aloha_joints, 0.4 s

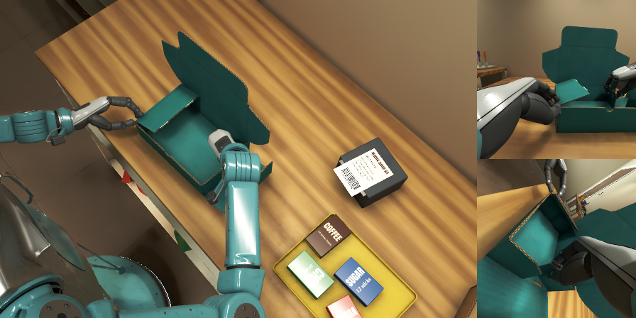R joints 51 31 -55 91 62 -53 -39, 542 -86 834, 29 0 -96, 23 97 7, 0, tips 15 42 124, 22 54 125, 3 53 125. L joints -8 38 -27 127 -13 -30 91, 419 134 852, 39 -67 -64, -92 -29 -26, 10, tips 18 -59 116, 22 -86 125, 4 -82 126. Torso joints 294. Base. Camera 217 -461 1858, 29 31 -90, 71 -71 -2
[-0.134, 0.671, -0.468, 2.216, -0.225, -0.517, 1.593, 0.11, 0.018, -0.059, 0.116, 0.022, -0.086, 0.125, 0.004, -0.082, 0.126, 0.893, 0.542, -0.960, 1.596, 1.078, -0.929, -0.674, 0.00, 0.015, 0.042, 0.124, 0.022, 0.054, 0.125, 0.003, 0.053, 0.125, 0.294, 0.000, 0.000, 0.000]

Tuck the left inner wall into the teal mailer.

[-0.011, 0.665, -0.594, 2.279, -0.255, -0.813, 1.407, 0.00, 0.019, -0.063, 0.113, 0.021, -0.080, 0.125, 0.004, -0.082, 0.125, 0.894, 0.539, -0.961, 1.591, 1.084, -0.930, -0.679, 0.02, 0.015, 0.039, 0.124, 0.022, 0.057, 0.126, 0.004, 0.056, 0.125, 0.294, 0.000, 0.000, 0.000]
